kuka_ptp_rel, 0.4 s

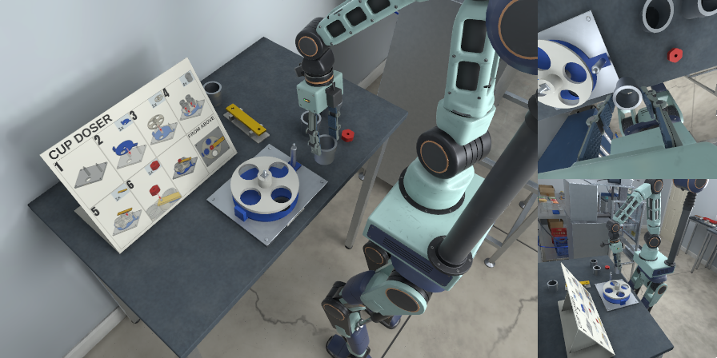R joints 18 7 25 131 -1 55 11, 309 32 135, -21 1 -98, -7 -100 1, 57. Torso joints 412. Base. Camera -51 682 959, 38 -45 -81, -77 -64 0

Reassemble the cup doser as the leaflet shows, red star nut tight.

PTP_REL {A1 -8.51, A2 0.50, A3 5.04, A4 -6.38, A5 2.98, A6 5.18, A7 14.41}
GRIP(47.6)
